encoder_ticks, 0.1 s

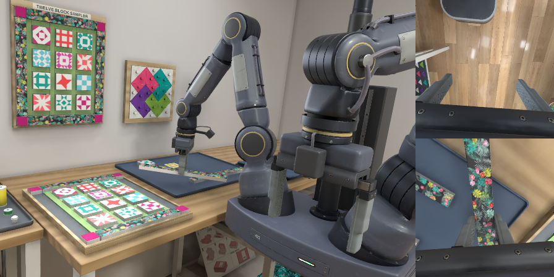R joints 62 -2 -23 126 -5 34 -30, 79 -495 76, 0 -2 -100, 79 61 -2, 31. L joints -16 15 1 100 -20 72 25, 414 163 229, 0 0 -100, 0 100 0, 110. Torso joints 503. Base. Camera 829 351 421, -70 -69 -19, -71 70 9
2759,2031,1790,3482,1997,2435,1709,31,1863,2221,2063,3187,1815,2868,2335,110,503,0,0,2048

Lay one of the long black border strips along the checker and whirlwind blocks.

2708,2048,1847,3467,1943,2443,1975,24,1863,2221,2063,3187,1815,2868,2334,110,503,0,0,2048
